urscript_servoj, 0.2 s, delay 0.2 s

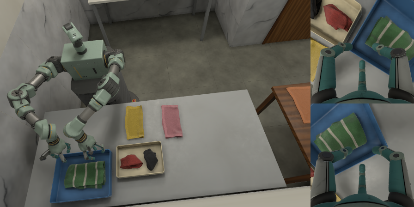R joints 112 17 -112 71 -110 91 -5, 659 -141 963, 31 -10 -95, -83 -51 -22, 56, tips 0 -36 147, 31 18 147, -31 18 147. L joints 115 3 -122 61 -102 91 -1, 658 61 965, 30 22 -93, 87 -47 16, 56, tips 0 36 147, 31 -18 146, -31 -18 147. Torso joints 263. Base. Camera 948 444 2029, -48 -1 -88, 9 99 -5
servoj([1.9539, 0.2949, -1.9574, 1.2382, -1.9247, 1.5858, -0.0920]) # right
rq_move(154) # right
set_thumb([0.000, -0.036, 0.147]) # right
set_index([0.031, 0.018, 0.147]) # right
set_middle([-0.031, 0.018, 0.147]) # right
servoj([2.0031, 0.0455, -2.1267, 1.0732, -1.7842, 1.5907, -0.0213]) # left
rq_move(155) # left
set_thumb([0.000, 0.036, 0.147]) # left
set_index([0.031, -0.018, 0.146]) # left
set_middle([-0.031, -0.018, 0.147]) # left
set_torso([0.263])
set_base([0.000, 0.000, 0.0000])

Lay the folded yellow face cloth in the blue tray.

servoj([1.9533, 0.3168, -1.9552, 1.2542, -1.9247, 1.5775, -0.0931]) # right
set_index([0.031, 0.018, 0.146]) # right
servoj([2.0024, 0.0237, -2.1292, 1.0545, -1.7835, 1.6015, -0.0240]) # left
set_base([0.003, 0.038, 0.0027])
